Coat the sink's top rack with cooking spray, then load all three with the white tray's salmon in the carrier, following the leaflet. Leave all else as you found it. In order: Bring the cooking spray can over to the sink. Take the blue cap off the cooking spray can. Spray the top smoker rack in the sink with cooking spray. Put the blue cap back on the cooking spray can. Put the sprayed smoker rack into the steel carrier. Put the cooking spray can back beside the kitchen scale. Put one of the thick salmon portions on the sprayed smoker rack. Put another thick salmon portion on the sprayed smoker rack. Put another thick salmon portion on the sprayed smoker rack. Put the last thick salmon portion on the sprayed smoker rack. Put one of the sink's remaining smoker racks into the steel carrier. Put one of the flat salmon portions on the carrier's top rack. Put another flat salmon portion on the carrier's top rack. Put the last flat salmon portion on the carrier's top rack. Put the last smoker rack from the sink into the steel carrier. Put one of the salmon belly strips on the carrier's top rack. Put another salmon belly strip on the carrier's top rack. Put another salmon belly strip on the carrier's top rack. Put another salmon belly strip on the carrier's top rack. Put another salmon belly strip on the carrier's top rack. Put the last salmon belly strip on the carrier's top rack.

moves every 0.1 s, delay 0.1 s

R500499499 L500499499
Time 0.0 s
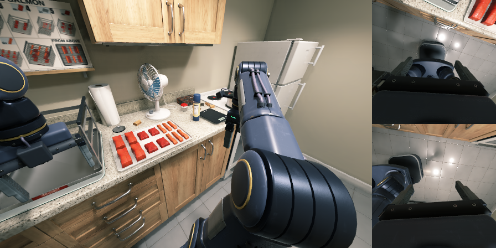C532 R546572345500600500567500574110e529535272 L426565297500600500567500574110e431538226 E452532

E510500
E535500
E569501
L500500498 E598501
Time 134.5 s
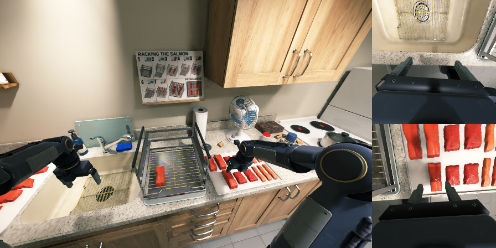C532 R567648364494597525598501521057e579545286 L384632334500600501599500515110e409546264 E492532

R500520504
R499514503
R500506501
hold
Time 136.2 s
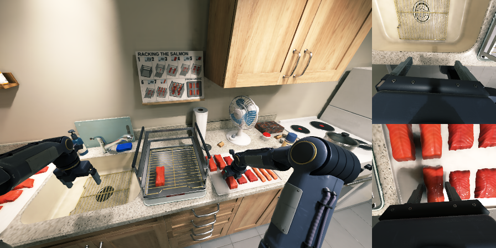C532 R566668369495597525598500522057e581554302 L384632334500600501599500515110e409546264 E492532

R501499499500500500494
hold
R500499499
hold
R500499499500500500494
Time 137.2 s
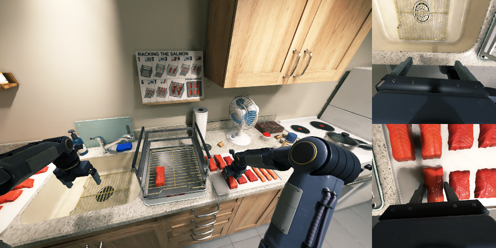C532 R566668369495597525598500522050e581554302 L384632334500600501599500515110e409546264 E492532

R500470499
R499461498500500500500
R494454499
R489453500
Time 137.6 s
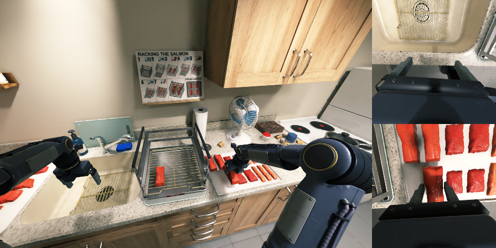C532 R566654369495596526598499522050e580550294 L384632334500600501599500515110e409546264 E492532

R485450501
R483449501
R483448500
R483448500
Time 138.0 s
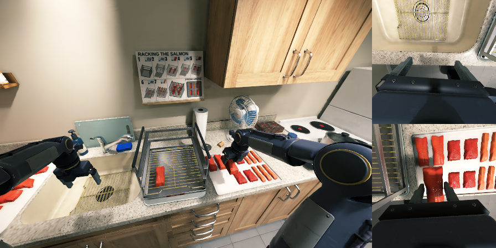C532 R559632370495597526598499522050e577544285 L384632334500600501599500515110e409546264 E492532

R482447500
R481448500
R478449500
R474454499
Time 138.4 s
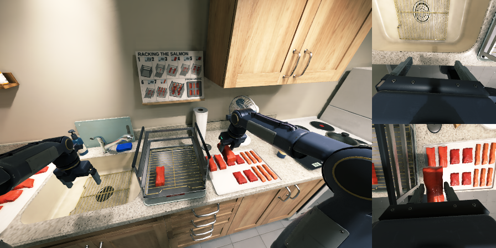C532 R551609370495597526598499522050e575541280 L384632334500600501599500515110e409546264 E492532

R465461498500501500500
R457470497
R451483496500502500500
R448493495
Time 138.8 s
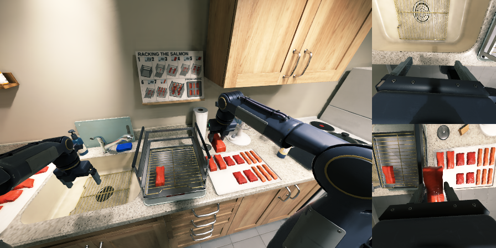C532 R534594369495597526598499520050e571541283 L384632334500600501599500515110e409546264 E492532

R447500494500502500500
R448505494501502501500
R448512495501502501500
R454520496500502500500e479507522
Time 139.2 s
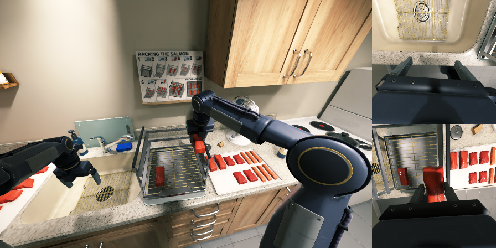C532 R511595367496596526599499517050e563542290 L385632334500600501599500515110e409546264 E492532

R466533499
R478545501500501501500
R492551503
R503553505
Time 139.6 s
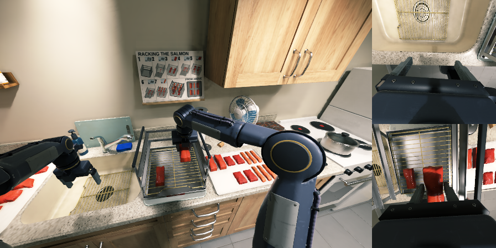C532 R497611367497597526599499515050e556544298 L385632334500600501599500515110e410546264 E492532

R508554505
R509553505
R508552505
R508550504
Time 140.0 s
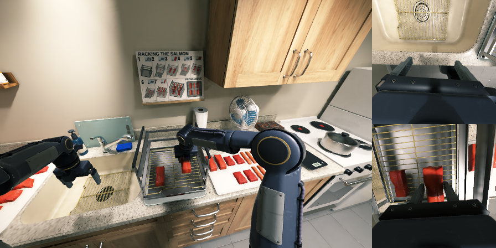C532 R499635370496597526599500515050e555548304 L385632334500600501599500515110e409546264 E492532

R507544503
R505535501
R502521500
R501512499
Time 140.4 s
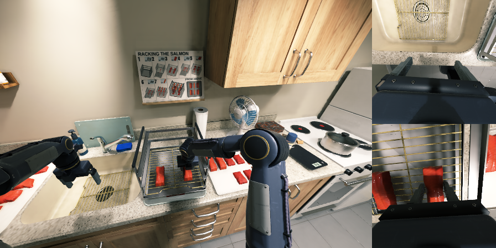C532 R502654372496597526599500515050e552553311 L385632334500600501599500515110e409546264 E492532

R501505499
hold
hold
R501500499500500500518
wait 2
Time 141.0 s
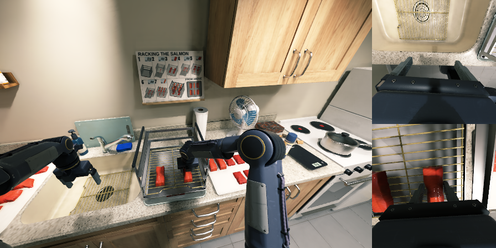C532 R501656372496597526599500515050e551554312 L385632334500600501599500515110e410546264 E492532

hold
hold
hold
R501490499
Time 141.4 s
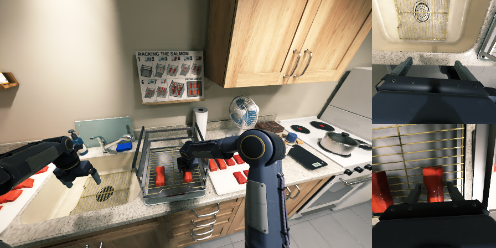C532 R502656372496597526599500515068e551554312 L385632334500600501599500515110e409546264 E492532

R501475498
R499463496e510490488
R496455495501500500500e509489486
R492449495
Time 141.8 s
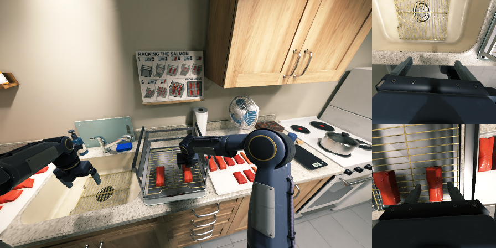C532 R501644371496596526599500515068e553552309 L385632334500600501599500515110e409546264 E492532

R488444494501499500500
R486440494502499500500
R487440494
R496441494502499501491
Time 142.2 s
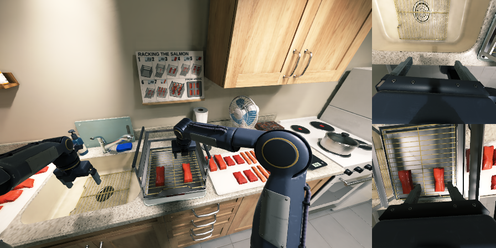C532 R496619369496596529599499516068e555546301 L385632334500600501599500515110e409546264 E492532

R513445495502499501500
R533456496502500501500
R550476498502500500500
R560491500
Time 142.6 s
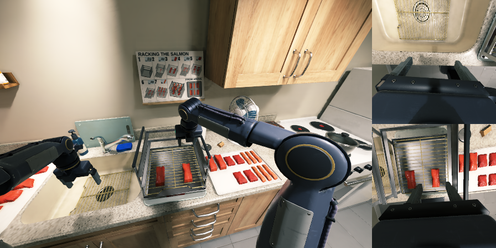C532 R504599367495595531599500517059e559542293 L385632334500600501599499515110e410546264 E492532

R564497501501499500500
R563499501
R563501501501500500500
R560507503502500500500
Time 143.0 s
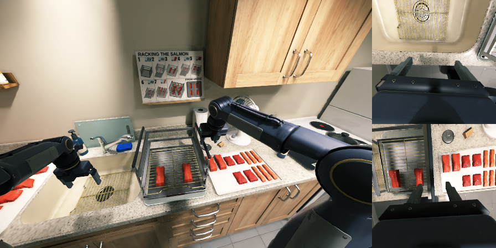C532 R531597368494594533598500518059e570540281 L384632334500600501599499515110e409546264 E492532

R556518508502500500500
R542532514502499500500
R521546519502499500500
R503554521502500500500
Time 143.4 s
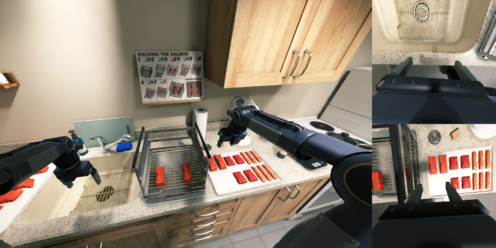C532 R551608373493593535598500519059e575540277 L384632334500600501599500515110e409546265 E492532

R493556522503500500500
R489556522503499500500
R487556522
R488551520502500501500e496520538
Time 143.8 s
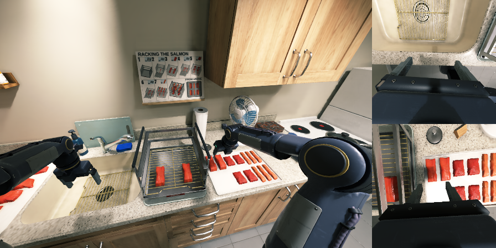C532 R549633383493592538598500520059e574545290 L384632334500600501599500515110e409546264 E492532

R489542517
R492533513502500500500
R495523510
R497520508
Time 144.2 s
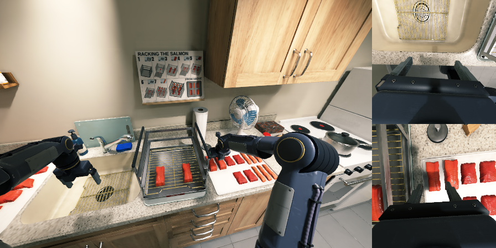C532 R545650390492591540598499520059e572552304 L384632334500600501599500515110e409546264 E492532

R498518507
R498514505
R499506502
R500500500
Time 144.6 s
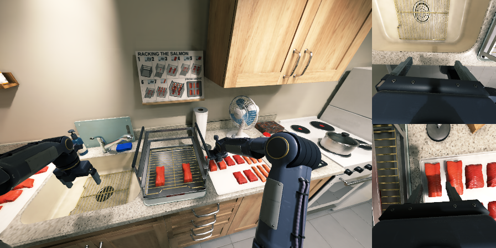C532 R544657393492591540598499520059e570556310 L384632334500600501599500515110e409546264 E492532

hold
hold
R499508504500499501500
R499516509
R499518510
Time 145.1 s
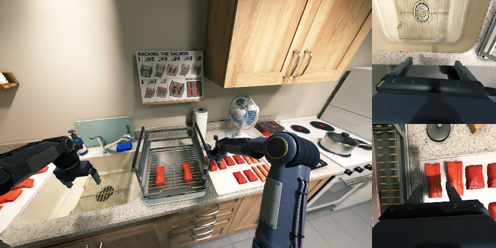C532 R544659394492591540598500520059e570558312 L385632334500600501599500515110e409546264 E492532

R499515507
R499513505
R499510504
R499506501
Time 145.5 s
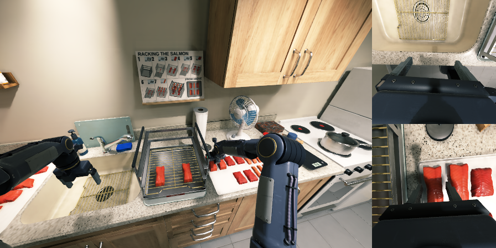C532 R543666398491591540598500521059e569563317 L385632334500600501599500515110e409546264 E492532

R500501499
hold
R500499499500500500494
hold
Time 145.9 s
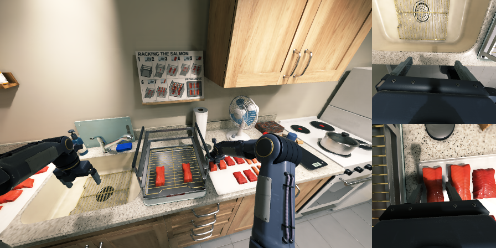C532 R543668399491591540598500521059e568564318 L385632334500600501599500515110e409546264 E492532

hold
R501499499500500500494
R501499499500500500494
hold
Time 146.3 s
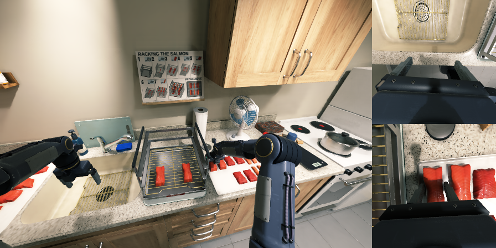C532 R543668399491591540598500521050e568564318 L385632334500600501599500515110e409546264 E492532

R500499499500500500494
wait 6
R500491499
R500482499
R500471499
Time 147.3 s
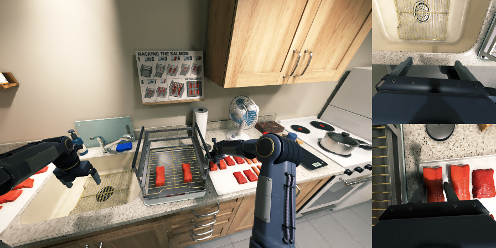C532 R543666398492591540598500521050e568563318 L385632334500600501599500515110e409546264 E492532

R501462499
R502457500
R503454502
R505451503
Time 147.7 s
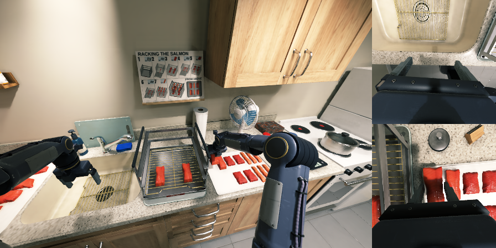C532 R544649399491591540598500521050e570557311 L385632334500600501599500515110e409546264 E492532

R506447503
R506446503
R505446504
R505448504
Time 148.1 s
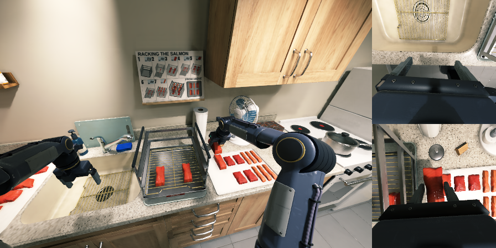C532 R546627401491591540598500521050e571553305 L384632334500600501599500515110e409546264 E492532

R502447503
R493449502
R482453501
R469463499500501500500e486500507
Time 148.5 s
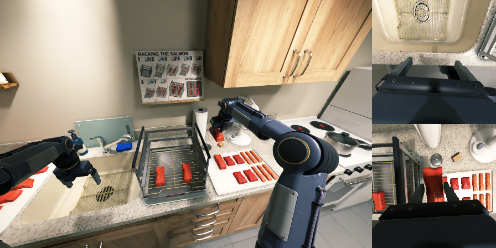C532 R544604402491591540598500521050e569550303 L384632334500600501599500515110e409546264 E492532

R458471497501502500500
R453483495501502500500
R449490494500502500500
R449497495
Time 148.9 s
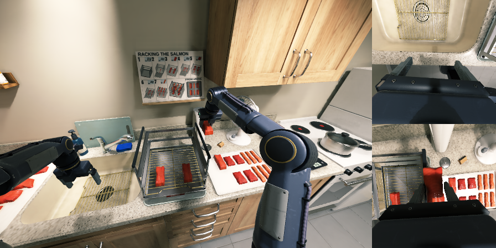C532 R526594401493591540598500518050e562550305 L385632334500600501599500515110e409546264 E492532

R448503496500501500500
R450512497
R452519498501501501500
R457526499
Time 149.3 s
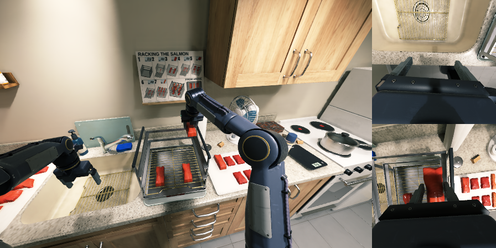C532 R503597400493591540599500516050e550552309 L385632334500600501599500515110e410546264 E492532

R459531499500500500500
R462534500
R464536501
R466536501
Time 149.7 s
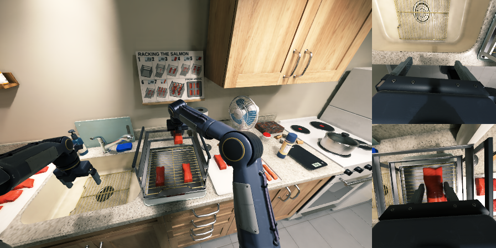C532 R485612400494591540599500516050e539556314 L385632334500600501599500515110e410546264 E492532

R465535501
R464536501
R464536501
R466535501
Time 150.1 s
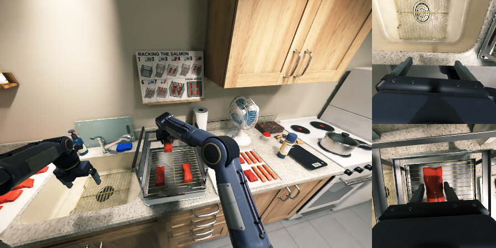C532 R469629401494591540599500516050e527565319 L385632334500600501599500515110e410546264 E492532

R469534500
R479532500
R489530499
R497528500e497515507
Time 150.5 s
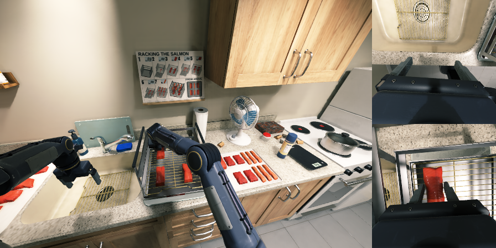C532 R457644402494591540599500516050e516575322 L385632334500600501599499515110e410546264 E492532

R501526499
R502519498
R501510499
R501505499
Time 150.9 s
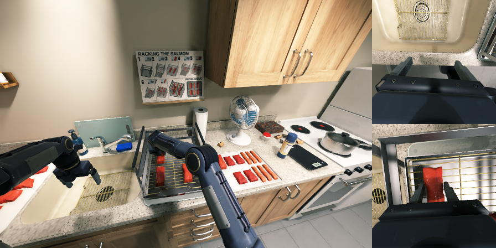C532 R457654402493591540599500516050e514580324 L385632334500600501599499515110e410546264 E492532

hold
hold
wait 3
R503498499
hold
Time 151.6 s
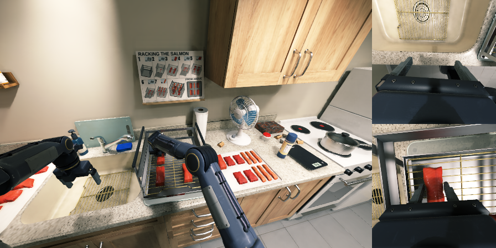C532 R457655402494591540599500516050e514580324 L385632334500600501599499515110e410546264 E492532

hold
hold
R501499499500500500518
hold
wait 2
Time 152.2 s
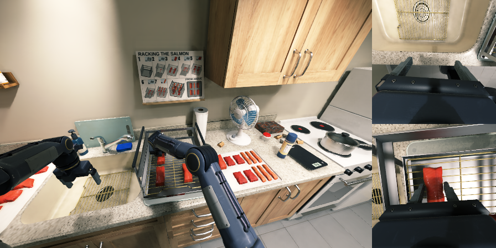C532 R457655402494591540599500516050e515580324 L385632334500600501599499515110e410546264 E492532

hold
hold
R501497498
R502484497
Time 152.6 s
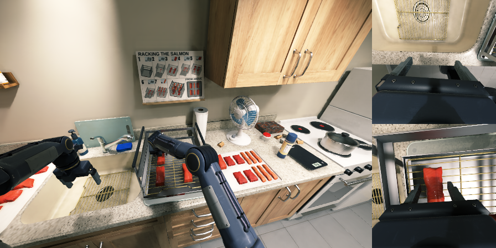C532 R457655402494591540599500516068e514580325 L385632334500600501599499515110e410546264 E492532

R504469496
R512459495
R522456495
R534455495499500500500
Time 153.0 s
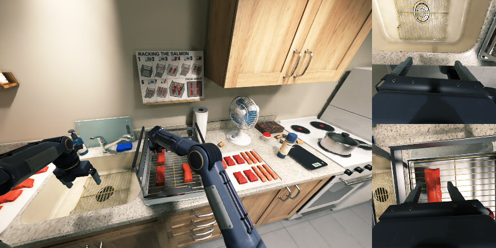C532 R459643401494591540599500516068e518574322 L385632334500600501599499515110e410546264 E492532

R542454495498500500500
R545455495
R545455495499499500500
R546453496498499500500
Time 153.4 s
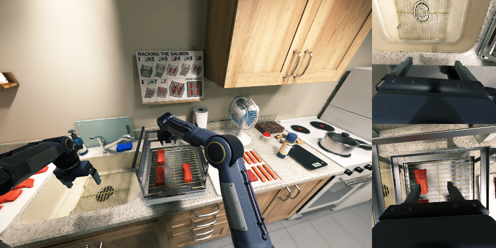C532 R475624399493592539599500516068e531561317 L385632334500600501599499515110e410546264 E492532

R546454495
R548459495498500499500
R553461495498500499489
R555471494
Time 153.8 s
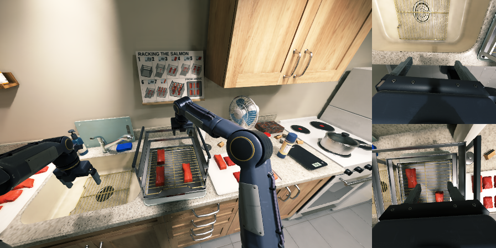C532 R496604398493593537599500517068e544553311 L385632334500600501599499515110e410546264 E492532

R560478493498499500500e534492487
R563488491498499499500e535494487
R562499492498499499500e531495485
R560511493497499499500
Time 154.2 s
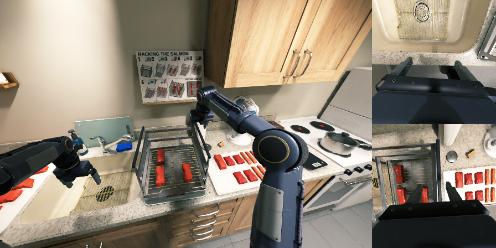C532 R521595395493594534598500518057e559549304 L385632334500600501599499515110e409546264 E492532

R557523495
R549537498498500500500
R539548500497499500500
R529556502497499499500
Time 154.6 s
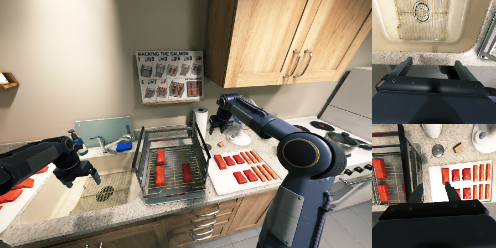C532 R545604393493595531598500519057e570548299 L384632334500600501599499515110e409546264 E492532

R522559504498499499500
R519559504498499499500
R518559504
R515552504499500500500
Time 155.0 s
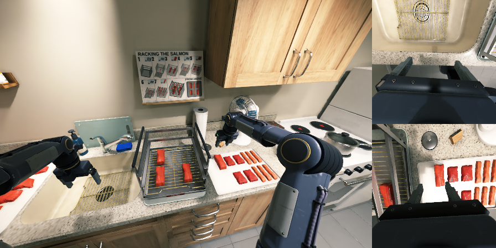C532 R556630395494596527598500521057e574553305 L384632334500600501599500515110e409546264 E492532

R512543504499500500500
R507532504
R502523504
R500519504500500500500
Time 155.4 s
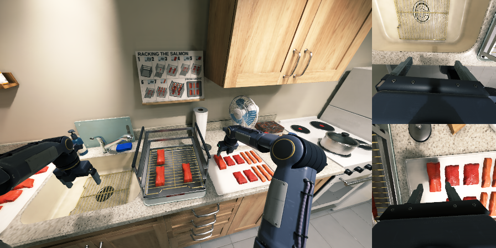C532 R561650397494597525598500522057e576560312 L384632334500600501599500515110e409546264 E492532

R499518504
R499511502
hold
hold
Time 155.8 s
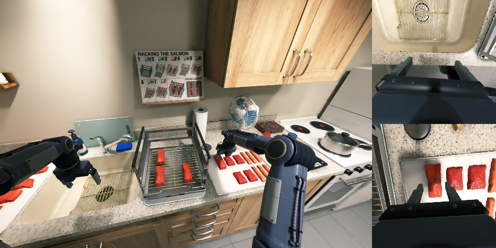C532 R560657399494597525598501522057e576564315 L384632334500600501599500515110e409546264 E492532

hold
hold
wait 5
R499508502500499500500
R499517505500499499500
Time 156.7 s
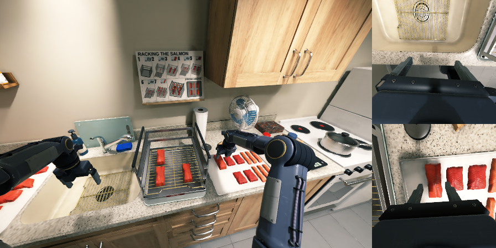C532 R560657399494597525598500522057e576564316 L384632334500600501599500515110e409546264 E492532

R499519505
R499516504
R499513502
R499512501
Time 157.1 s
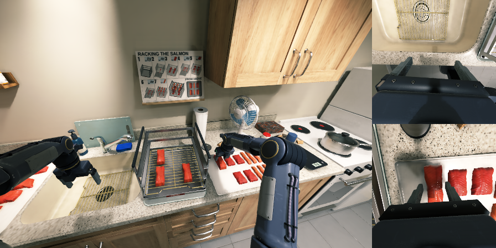C532 R560665402495597525597500522057e575569320 L384632334500600501599500515110e409546264 E492532

R500506501
hold
R500499499
R500499498500499500494
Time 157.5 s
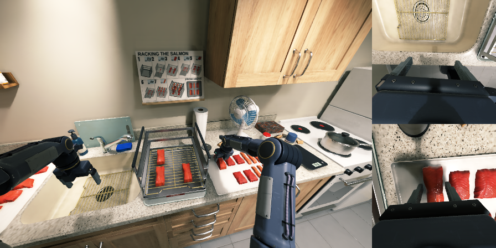C532 R560668402495597525597500522057e574571321 L384632334500600501599500515110e409546264 E492532

R500499499
hold
hold
hold
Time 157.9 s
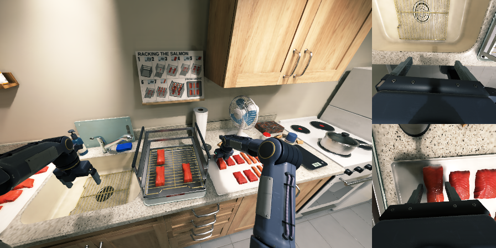C532 R560668402494597525597500523051e574571321 L384632334500600501599500515110e409546264 E492532

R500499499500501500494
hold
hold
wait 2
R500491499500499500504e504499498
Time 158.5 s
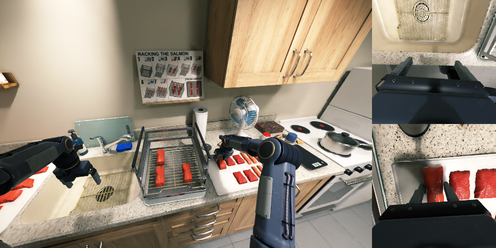C532 R559668402495597525597500522050e574571321 L384632334500600501599500515110e409546264 E492532

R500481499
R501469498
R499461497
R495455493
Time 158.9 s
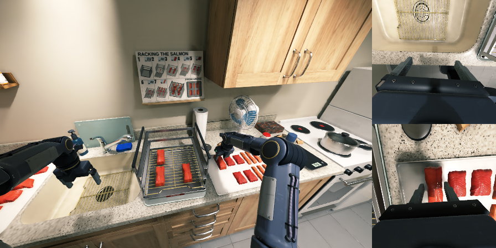C532 R559661402494597525597500523050e575568319 L384632334500600501599500515110e409546264 E492532

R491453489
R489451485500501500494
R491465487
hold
